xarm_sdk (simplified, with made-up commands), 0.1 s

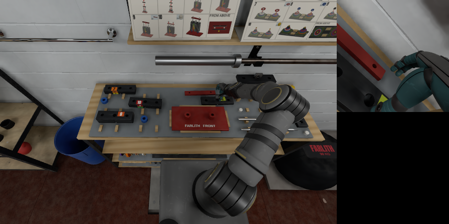R 606 -151 66, 10 1 -99, 99 2 10, 68, tips 12 -1 105, 18 79 105, 3 80 105. Base. Head 0 57. Camera 11 159 787, 54 0 -84, 0 -100 0
arm.set_servo_cartesian([605.6, -151.3, 66.3, 174.1, -0.3, 91.1])
arm.set_gripper_position(721)
arm.move_thumb(11.7, -1.3, 104.7)
arm.move_index(17.9, 79.3, 105.4)
arm.move_middle(3.5, 79.9, 105.5)
base.move(0.0, 0.0, 0.0)
head.move(-0.1, 57.2)

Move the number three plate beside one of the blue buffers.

arm.set_servo_cartesian([593.2, -151.7, 64.5, 179.2, 0.0, 91.4])
arm.set_gripper_position(718)
arm.move_thumb(11.8, -0.8, 104.5)
arm.move_middle(3.2, 80.1, 105.5)
base.move(0.0, 0.2, 0.0)
head.move(-0.2, 57.1)
